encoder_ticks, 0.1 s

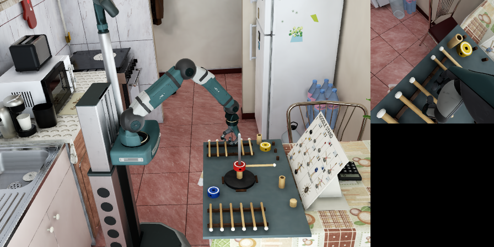R joints -30 50 93 37 27, 480 276 52, -60 -4 -80, 79 4 -61, 8, tips 18 30 106, 18 64 108, 6 43 74. Torso joints 637. Base. Camera 531 -1474 1192, -13 86 -50, 99 11 -8
1707,2622,3107,2466,2352,8,18,30,106,18,64,108,6,43,74,637,0,0,2048

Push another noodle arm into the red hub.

1705,2625,3109,2457,2352,9,18,30,106,18,64,108,6,43,74,637,0,0,2048
